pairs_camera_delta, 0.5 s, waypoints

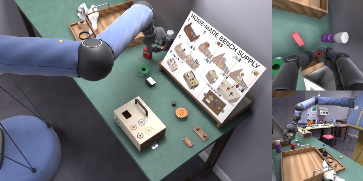R 127 -219 1485, 34 27 90, 83 -53 -16, 4, tips 0 -14 176, 15 12 178, -15 13 178. Base. Camera 1159, 0 -59 -80

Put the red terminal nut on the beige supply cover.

position x=-10 y=+3 z=-64 rotation rx=-8.6 ry=-2.5 rz=-20.8 grip=-4 thumb thumb_x=+0 thumb_y=+8 thumb_z=-3 index index_x=+0 index_y=-7 index_z=-2 middle middle_x=+0 middle_y=-6 middle_z=-2 | base forward=+0 left=+0 turn_left=+0.0
